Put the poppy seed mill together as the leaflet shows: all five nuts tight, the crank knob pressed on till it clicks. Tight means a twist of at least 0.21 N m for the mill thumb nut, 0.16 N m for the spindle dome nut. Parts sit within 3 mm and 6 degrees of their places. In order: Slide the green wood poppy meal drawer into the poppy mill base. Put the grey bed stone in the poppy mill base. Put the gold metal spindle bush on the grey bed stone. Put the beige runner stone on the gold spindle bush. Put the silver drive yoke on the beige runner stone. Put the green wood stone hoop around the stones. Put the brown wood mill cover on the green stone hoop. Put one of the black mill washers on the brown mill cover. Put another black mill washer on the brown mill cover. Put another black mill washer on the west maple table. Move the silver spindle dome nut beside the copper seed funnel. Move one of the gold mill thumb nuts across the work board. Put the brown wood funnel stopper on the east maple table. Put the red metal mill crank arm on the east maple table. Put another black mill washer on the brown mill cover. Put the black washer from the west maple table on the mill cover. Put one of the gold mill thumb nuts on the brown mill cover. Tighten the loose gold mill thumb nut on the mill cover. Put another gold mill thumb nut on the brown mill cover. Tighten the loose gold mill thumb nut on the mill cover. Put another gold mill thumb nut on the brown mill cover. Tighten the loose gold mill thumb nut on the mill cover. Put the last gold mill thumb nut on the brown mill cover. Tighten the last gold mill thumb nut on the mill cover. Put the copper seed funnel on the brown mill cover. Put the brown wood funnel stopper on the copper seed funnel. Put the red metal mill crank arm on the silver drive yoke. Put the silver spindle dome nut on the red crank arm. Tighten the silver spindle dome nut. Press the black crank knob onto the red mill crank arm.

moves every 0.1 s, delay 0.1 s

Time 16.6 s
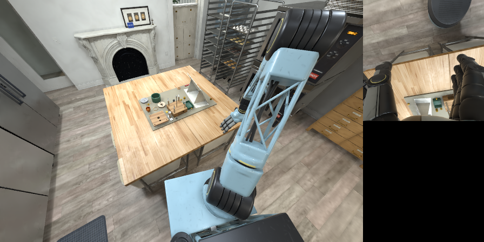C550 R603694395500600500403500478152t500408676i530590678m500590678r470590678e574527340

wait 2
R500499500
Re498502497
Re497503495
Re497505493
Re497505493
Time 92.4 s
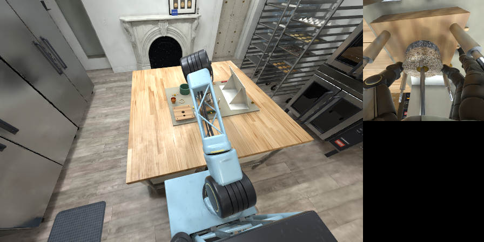C550 R564691476542590509486497599090t500440676i530595676m500554678r470608670e515564377

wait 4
R500500500t500517499m500474497
Rt500499500m500499500
Rm500501500
hold
Rt500500501
Rt500499500m500501500
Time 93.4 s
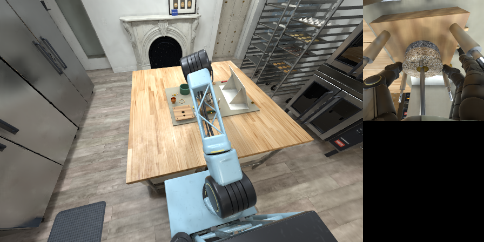C550 R564691476542590509486497599096t500437677i530595676m500556678r470608670e515564377

Rt500496500i500502499m500505500r500501499
Rt500491500i500514493m500511500r500508494
Rt500490500i500517491m500510500r500507495
Rt500494499i500520488m500506500r500514489
R500496500t500498499i500517488
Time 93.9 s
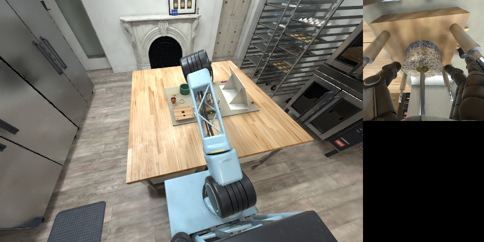C550 R564691476542590509486497599114t500429677i530609669m500566678r470612668e515564377

R500488500t500501499i500512491r500509493
R500481499t500502500i500507494r500509492
R500478499t500503500r500505496
R500482500r500504497
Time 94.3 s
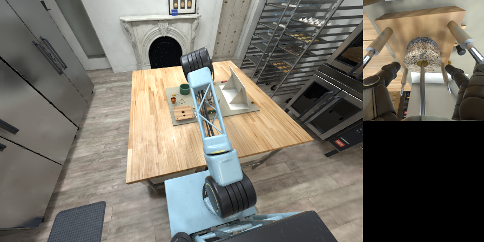C550 R564686476542590509486497599114t500429676i530623658m500567678r470622659e515562376

Ri500501499
hold
R500500500
hold
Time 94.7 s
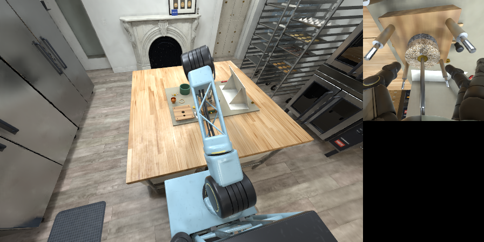C550 R564683476542591509486497599113t500431676i530624657m500567678r470624658e516560374

hold
hold
hold
R500492500t500503500m500497500
R500481500t500507500m500493500
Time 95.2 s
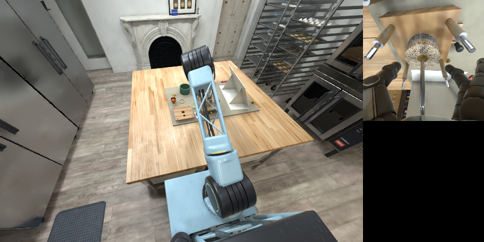C550 R564682476542590509486497599112t500431676i530624657m500567678r470623658e516560374

R500468500t500510500m500490500
R499460498500500501500t500510500m500489500e501480486
R491462490499499505500t500508500m500489500
R482469481498497509500t500506500m500489500
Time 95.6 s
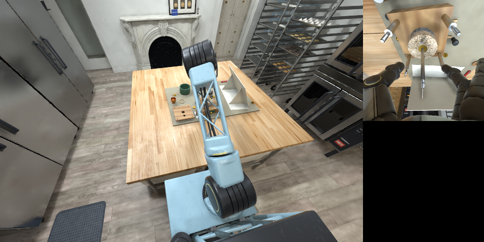C550 R563669476540591509486496599092t500441676i530624657m500555678r470623658e516554370

R476486472497496512500t500506500m500488500
R472502468496496514500t500507500m500488500
R469512467495496515500t500508500m500488500
R468514467495495515500t500509500m500489500
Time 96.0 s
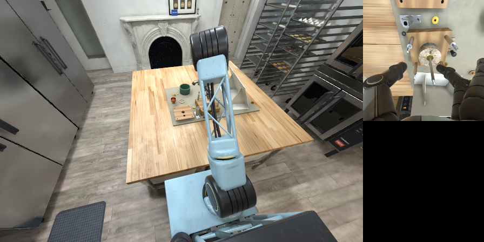C550 R552665464524597507480497598071t500447676i530624657m500541678r470623658e522541361

R470516468495496514500t500511500m500495500
R474520471495496513500t500512500m500496500
R480526479496497511500t500507500m500499500
R487530485497498508500t500506499i500498502m500487497r500499500
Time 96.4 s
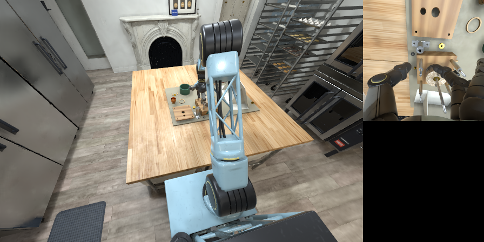C550 R540672451505600502474499597051t500459676i530624657m500534678r470623658e528536357

R493527492t500501500i500501500m500499500r500501499
R497521497t500504500r500502498
R500511499r500503497
Rr500505496
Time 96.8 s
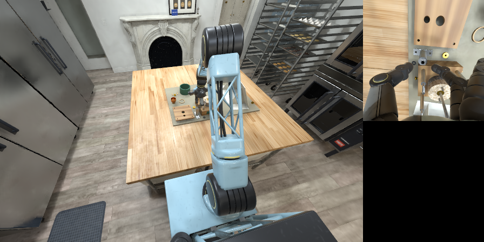C550 R537682448500600500473500596045t500463676i530625657m500531678r470621660e531539360

hold
Rr500504496
Rr500501499
R500500500
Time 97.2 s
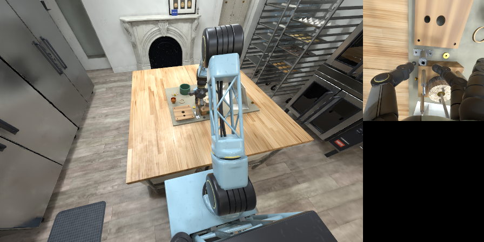C550 R537683448500600500473500596044t500465676i530624658m500532678r470625657e531539360

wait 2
R501507500
R503515500
R503521500
R501521500
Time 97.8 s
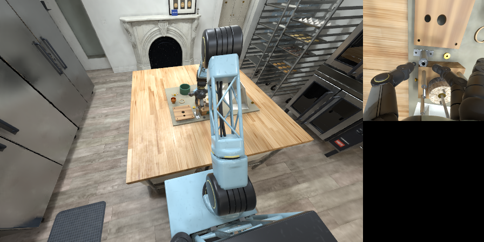C550 R537686448500600500473500596044t500465676i530624658m500532678r470625657e531541362

R500519499
R500517500
R500513500
R500509500
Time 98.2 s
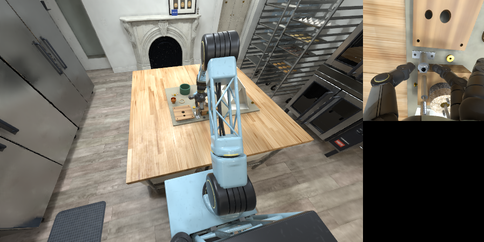C550 R538694448500600500473500596044t500465676i530624658m500532678r470625657e532545366

R500504500
R500501500
hold
hold
hold
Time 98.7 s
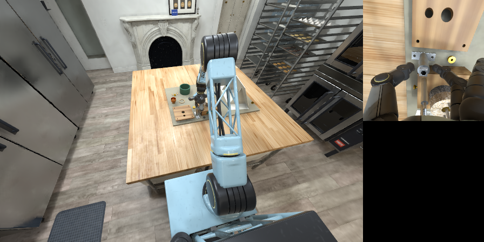C550 R538696448500600500473500596044t500465676i530624658m500532678r470625657e532546367

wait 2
Rt500503500m500497500
R499500499t500507500m500493500
Rt500510500m500490500
Rt500511500m500490500
Rt500505500m500495500
Rt500505500m500501500
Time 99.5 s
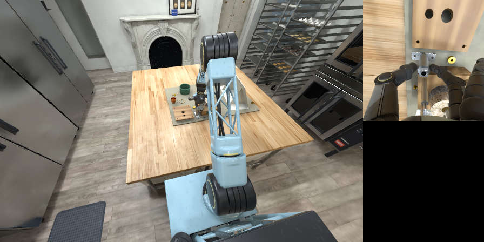C550 R537696448500600500473500596027t500474676i530624658m500524678r470625657e532546367

Rt500504498i500499500m500492497r500498502
Rt500509497i500496503m500483494r500494505
Rt500512495i500493506m500477491r500493506
Ri500493505r500493506
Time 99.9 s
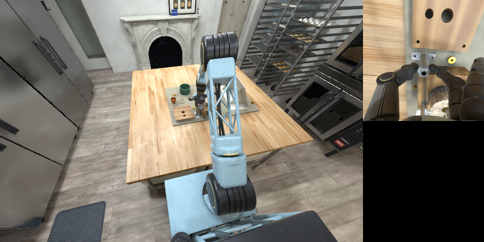C550 R537696448500600500473500596024t500476676i530619662m500523678r470623659e532546367

Rt500513496i500494504r500492506
Ri500495504r500492506
Ri500492505r500492506
Rr500492505
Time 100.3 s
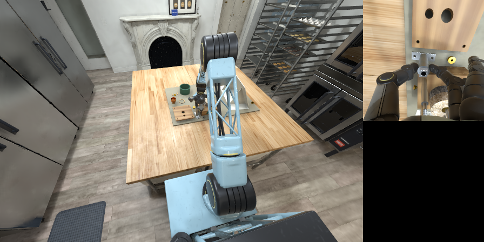C550 R537696448500600500473500596023t500476676i530611668m500522678r470613666e532546367

hold
Ri500495503r500497502
Ri500495503r500496502
hold
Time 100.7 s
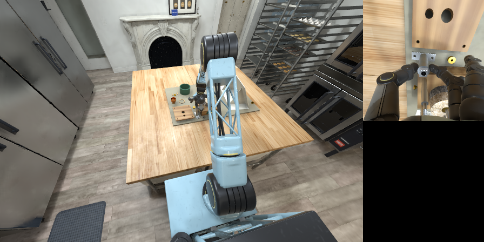C550 R537696448500600500473500596023t500476676i530604672m500522678r470606671e532546367

hold
R500493500i500499500r500497501
R500485500r500496502
R500474500
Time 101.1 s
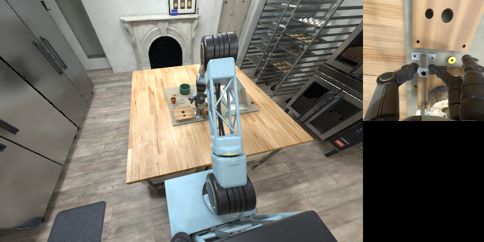C550 R537696448500600500473500596023t500476676i530600675m500522678r470601674e532545366

R500465500i500497501m500479492r500496502
R500454500
R500447500
R501443500i500497501
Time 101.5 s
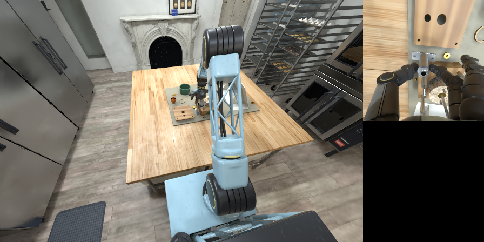C550 R537682448500600500474500596023t500476676i530597675m500522678r470596676e532538360

R502443501499498500500e500480477
R505444505499492500500e503484481
R509447510499484500500
R516457516500473500500
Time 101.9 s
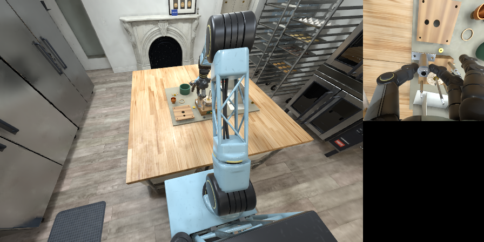C550 R538658449500600500469500595023t500476676i530594676m500522678r470596676e533530350

R522468521500465500500
R524475524499462500500
R524478524500461500500
R523478523500461500500
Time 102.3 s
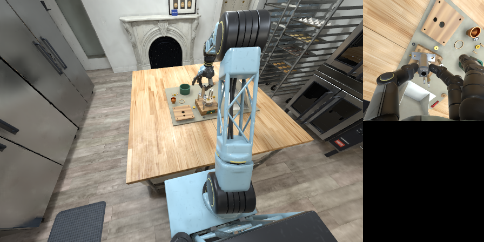C550 R546643457500600500429500571023t500476676i530594676m500522678r470596676e541530351

R523477522500461500500
R523478523500461500500
R523479523501461500500
R522484522501462500500
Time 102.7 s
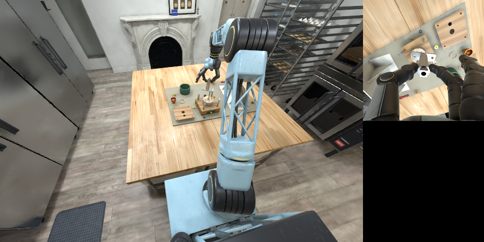C550 R556633467500600499402500520023t500476676i530594676m500522678r470596676e551534356

R520490520501466500500
R514503514500477500500
R508513507500488500500
R502511502500495500500
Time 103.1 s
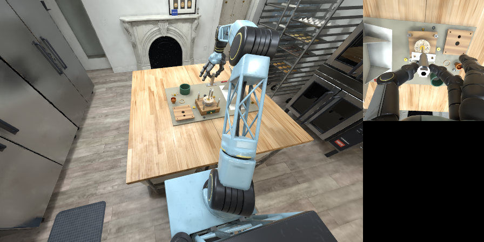C550 R564630475500600500404500473023t500476676i530594676m500522678r470596676e558541362

hold
hold
hold
hold
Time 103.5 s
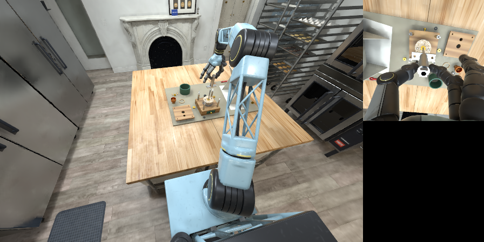C550 R564633476500600499405500468023t500476676i530594676m500522678r470596676e559542363

hold
hold
R500505500
R500511501
R500512501500501500500
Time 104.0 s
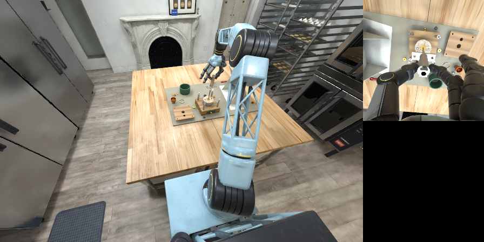C550 R564634476500600500405500468023t500476676i530594676m500522678r470596676e559542363

R500508500
R500506499
R500505500
R500503500
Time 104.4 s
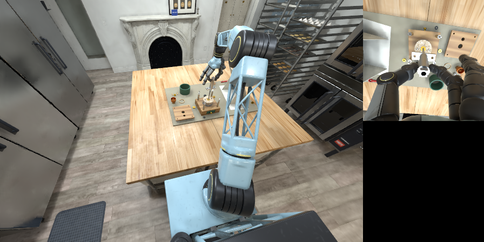C550 R564638476500600500405500469023t500476676i530594676m500522678r470596676e559544364

R500501500
hold
hold
hold
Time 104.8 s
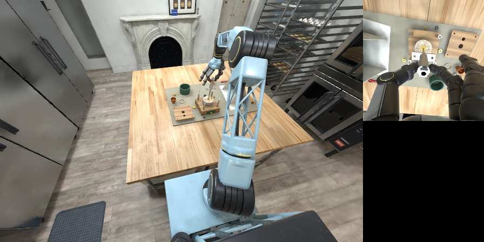C550 R564639476500600500405500469023t500476676i530594676m500522678r470596676e559544364

hold
hold
R500508500500499500500
R500518500
R500526500500499500500
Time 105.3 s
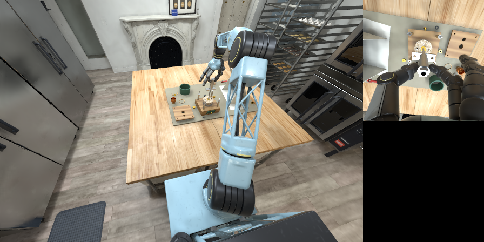C550 R564641476500600500405500468023t500476676i530594676m500522678r470596676e559544364

R500528500501498500500
R500529499
R500528499500498500500
R500528500
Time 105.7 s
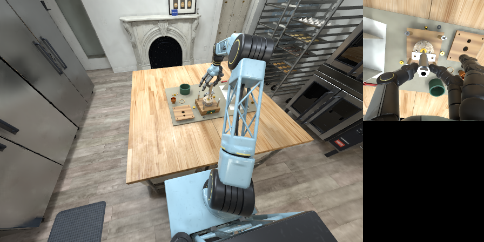C550 R564654476500600500406500466023t500476676i530594676m500522678r470596676e560547367

R500528500500499500500
R500522500501499500500
R500515500
R500510499
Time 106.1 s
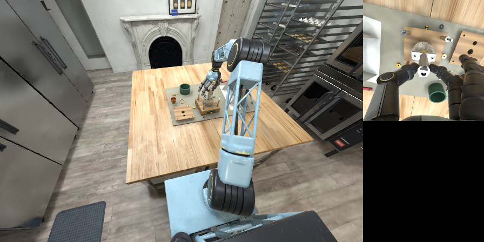C550 R564664476500600500407500464023t500476676i530594676m500522678r470596676e561551369

R500508500
R500504500
hold
hold
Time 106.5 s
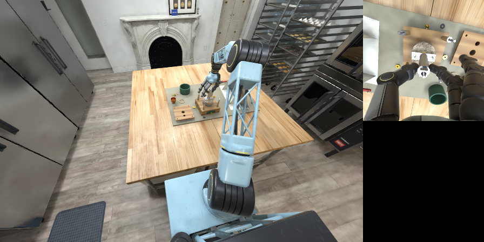C550 R564667476500600500407500464023t500476676i530594676m500522678r470596676e561552370

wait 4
R500502500
R500505500
R500506500
R500504500
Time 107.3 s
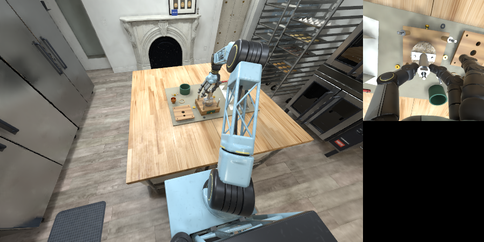C550 R564669476500600500407500464023t500476676i530594676m500522678r470596676e561552371

hold
Rt500513495m500480493r500499500
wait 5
R500502499t500506498m500489497
Rt500499500m500499500
Rm500501500
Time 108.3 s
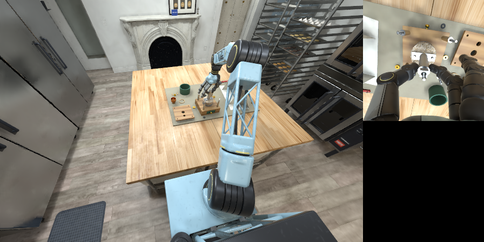C550 R564669476500600500407500464024t500476675i530594676m500523678r470595676e561553371

hold
R500501500t500499500m500501500
hold
Rt500495500i500502499m500505500r500502499
Rt500492500i500515492m500507500r500515492
